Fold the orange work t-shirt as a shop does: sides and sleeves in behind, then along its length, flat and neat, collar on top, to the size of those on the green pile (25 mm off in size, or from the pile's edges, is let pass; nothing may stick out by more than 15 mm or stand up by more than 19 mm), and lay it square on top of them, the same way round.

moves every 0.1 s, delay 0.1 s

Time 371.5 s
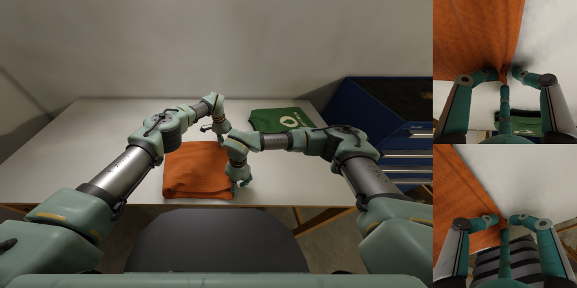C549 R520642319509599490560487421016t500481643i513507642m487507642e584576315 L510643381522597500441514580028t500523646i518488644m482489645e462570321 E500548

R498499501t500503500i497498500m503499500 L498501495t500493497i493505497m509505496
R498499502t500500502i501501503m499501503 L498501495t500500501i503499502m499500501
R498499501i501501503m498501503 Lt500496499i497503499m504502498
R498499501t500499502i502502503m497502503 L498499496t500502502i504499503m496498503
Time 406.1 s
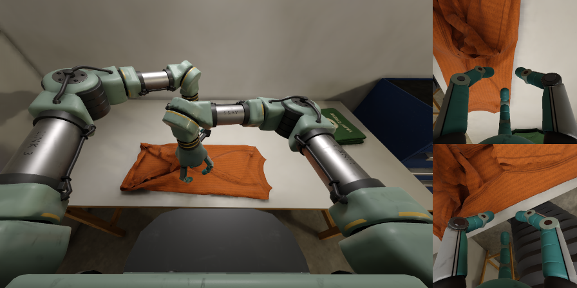C549 R480612317500600500550500413044t500470647i526515647m474515647e550559324 L475612370500600500450500587044t500530646i526485646m474485646e424542322 E500548

B504428500
B504430500
B504432500
B505436500
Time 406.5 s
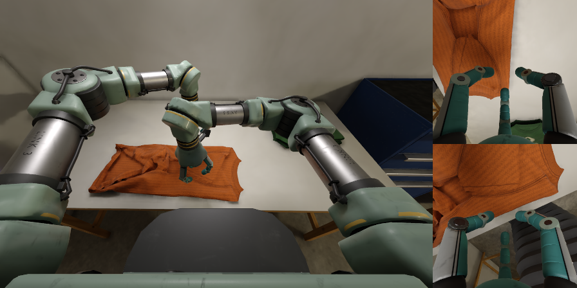C549 R480612317500600500550500413044t500470647i526515647m474515647e548559324 L475612370500600500450500587044t500530646i526485646m474485646e423542321 E500548

B504442500
B504448500
B503455500
B503463500
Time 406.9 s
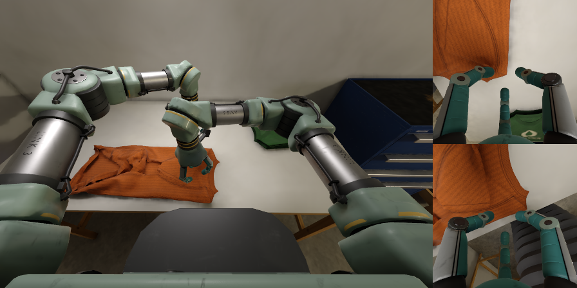C549 R479612317500600500550500413044t500470647i526515647m474515647e548559324 L474612370500600500450500587044t500530646i526485646m474485646e423542321 E500548

B502472500
B501480500
B500490500
hold
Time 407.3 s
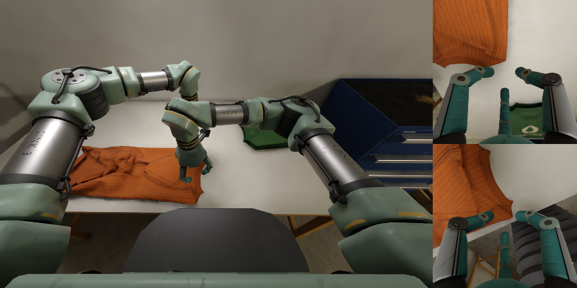C549 R479612317500600500550500413044t500470647i526515647m474515647e547559324 L474612370500600500450500587044t500530646i526485646m474485646e422542321 E500548

hold
hold
hold
hold
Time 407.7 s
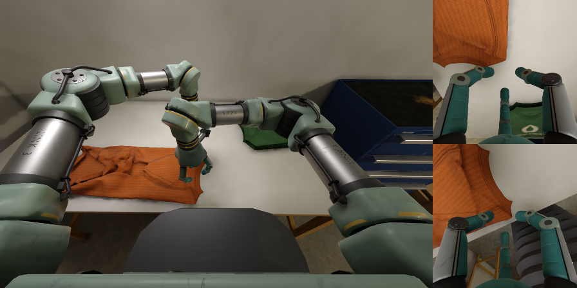C549 R480612317500600500550500413044t500470647i526515647m474515647e549559324 L475612370500600500450500587044t500530646i526485646m474485646e424542322 E500548

R502499498 L502499498
R499504493 L501504495
R496510487 L499510491
R494516482 L499517488
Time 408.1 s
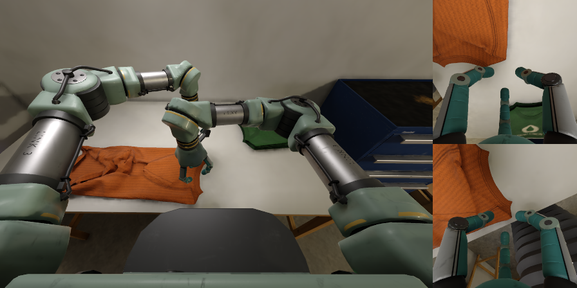C549 R480613317500600500550500413044t500470647i526515647m474515647e548559324 L475613369500600500450500587044t500530646i526485646m474485646e423542321 E500548

R493520480 L500521486
R494523481 L500524487
R495525482 L501526488
R496527486 L500527490
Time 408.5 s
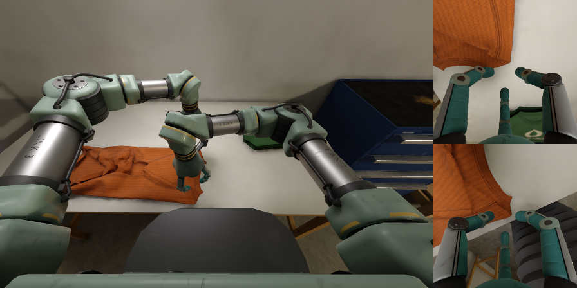C549 R478619311500600500550500413044t500470647i526515647m474515647e546565323 L475619366500600500450500587044t500530646i526485646m474485646e422546321 E500548

R497528489t500501500 L501528492
R499528493 L500527495
R500527496 L501526497
R501525498 L501523498
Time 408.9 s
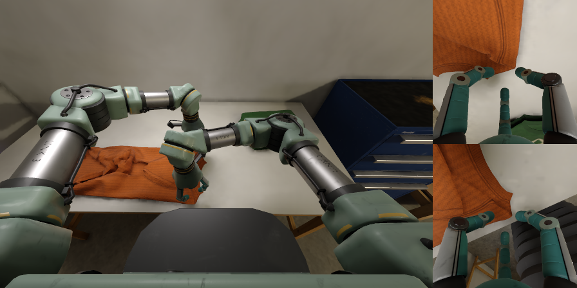C549 R476628307500600500550500413044t500470647i526515647m474515647e544571322 L475629363500600500450500587044t500530646i526485646m474485646e421552321 E500548

R501522499500500501500 L501520498
R501515499 L501513499
hold
hold
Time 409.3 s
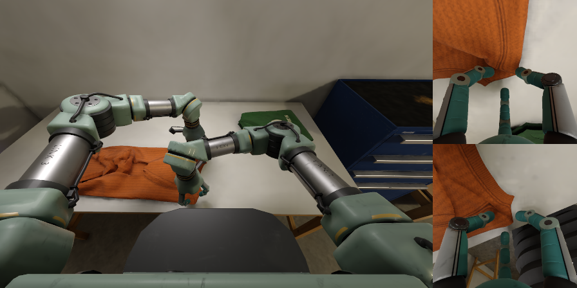C549 R476636307500600500550500413044t500471647i526515647m474515647e545577320 L475636363500600500450500587044t500530646i526485646m474485646e421557321 E500548

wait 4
L500499499
R500498499
hold
hold
hold
R499501499 L498500498
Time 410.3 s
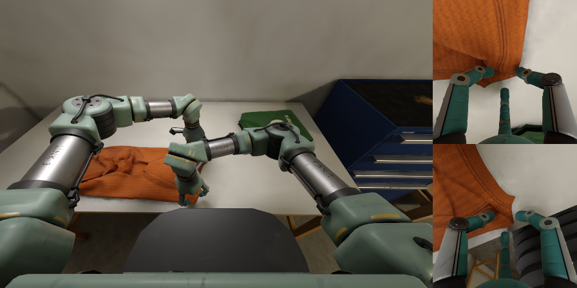C549 R476637307500600500550500413044t500471647i526515647m474515647e545577320 L475637363500600500450500587044t500530646i526485646m474485646e421558321 E500548

R498504499 L496502498
R497506499 L495505497
R498508499 L495507497
R499509499 L497508498
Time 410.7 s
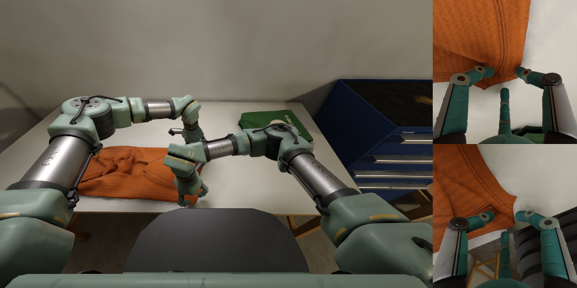C549 R475638307500600500550500413044t500471647i526515647m474515647e544578320 L473638363500600500450500587044t500530646i526485646m474485646e420558321 E500548

R500509499 L498509498
R500509499 L500509499
R500509500 L501509498
R501508499 L501509499
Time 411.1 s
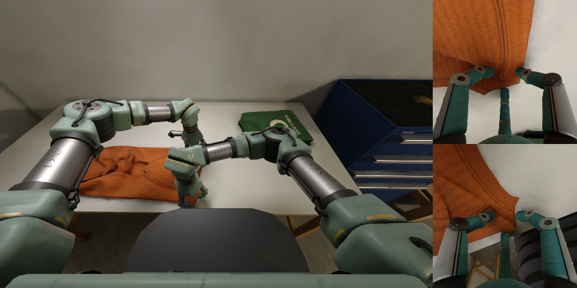C549 R475642307500600500550500413044t500471647i526515647m474515647e544580319 L472642363500600500450500587044t500530646i526485646m474485646e420560321 E500548

R501507499 L501508499
R501505499t500499500
Rm500499500
hold
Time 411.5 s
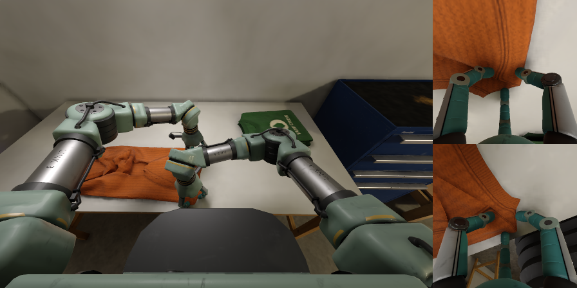C548 R474643308499600501550501413043t500471646i526515647m474515647e544581320 L472643363500600500450500587044t500529646i526485646m474485646e420562321 E500548

L500504499t500496499i496503499m505503499
Rt500498501 Lt500495499i494504498m507504498
Lt500495499
hold
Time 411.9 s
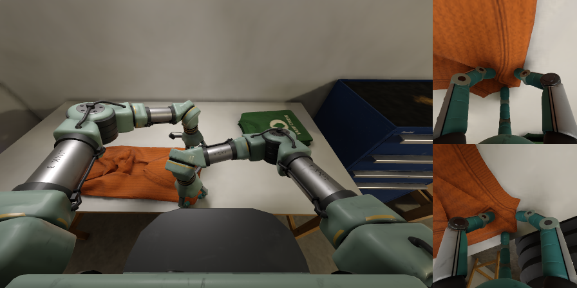C548 R474643308499600501550501413043t500471646i526515647m475515646e544581320 L472644364500600500450500587036t500526645i522487645m479487645e421562321 E500548

Lt500499500i499501501m500500501
Rt500497502 Lt500500501i500500501m498499501
Lt500501501i501500501
hold
Li502499502m498499501
Rt500501500i497498499m502498499 Lt500501501
Rt500504499i493496498m507496498 Lt500502501m498499501
Rt500508498i489494496m511494496 Lt500503501i503498502
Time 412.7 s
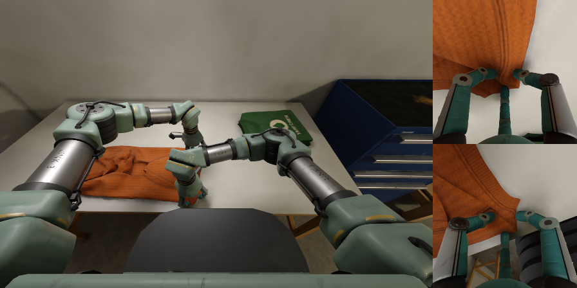C548 R474643308499600501550501413042t500472646i526515647m475515646e544581320 L472643364500600500450500587035t500525646i521488645m478487646e420562321 E500548

Rm509495497 Lm498499501
Rt500508498i491495497m509495497 Lt500502501i502499501m499500500
Ri495497499m504497499 L500503498i502499502
Lt500500501i500500501m503502499
